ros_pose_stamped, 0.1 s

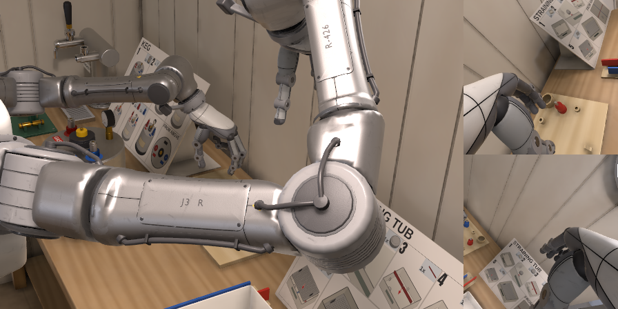R 499 -333 538, 0 0 -100, 100 0 0, 104, tips 9 -10 133, 25 112 135, 7 113 135, -11 113 131. L 703 58 189, -1 1 -100, -55 83 1, 54, tips 13 -16 134, 26 -86 135, 6 -86 136, -11 -43 71. Base. Camera -288 -939 980, 63 61 -48, 70 -71 3
right_pose: {position: {x: 0.4991, y: -0.3327, z: 0.5384}, orientation: {x: -0.707, y: -0.707, z: 0.001, w: 0.001}}
right_gripper: {position: 0.1037}
right_thumb: {thumb_x: 0.0088, thumb_y: -0.0100, thumb_z: 0.1331}
right_index: {index_x: 0.0249, index_y: 0.1122, index_z: 0.1349}
right_middle: {middle_x: 0.0065, middle_y: 0.1127, middle_z: 0.1353}
right_ring: {ring_x: -0.0114, ring_y: 0.1131, ring_z: 0.1313}
left_pose: {position: {x: 0.7031, y: 0.0579, z: 0.1887}, orientation: {x: 0.289, y: -0.957, z: -0.005, w: 0.004}}
left_gripper: {position: 0.0542}
left_thumb: {thumb_x: 0.0128, thumb_y: -0.0155, thumb_z: 0.1341}
left_index: {index_x: 0.0258, index_y: -0.0859, index_z: 0.1354}
left_middle: {middle_x: 0.0065, middle_y: -0.0860, middle_z: 0.1356}
left_ring: {ring_x: -0.0107, ring_y: -0.0432, ring_z: 0.0713}
base: {forward: 0.0000, left: 0.0000, turn_left: 0.000}

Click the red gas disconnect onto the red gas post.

right_pose: {position: {x: 0.4994, y: -0.3329, z: 0.5382}, orientation: {x: -0.707, y: -0.707, z: 0.000, w: 0.001}}
left_pose: {position: {x: 0.7230, y: 0.0160, z: 0.1559}, orientation: {x: 0.226, y: -0.974, z: -0.001, w: 0.000}}
left_gripper: {position: 0.0541}
left_thumb: {thumb_x: 0.0123, thumb_y: -0.0157, thumb_z: 0.1341}
left_index: {index_x: 0.0258, index_y: -0.0860, index_z: 0.1354}
left_middle: {middle_x: 0.0064, middle_y: -0.0853, middle_z: 0.1355}
left_ring: {ring_x: -0.0105, ring_y: -0.0432, ring_z: 0.0705}
base: {forward: 0.0002, left: 0.0002, turn_left: 0.000}
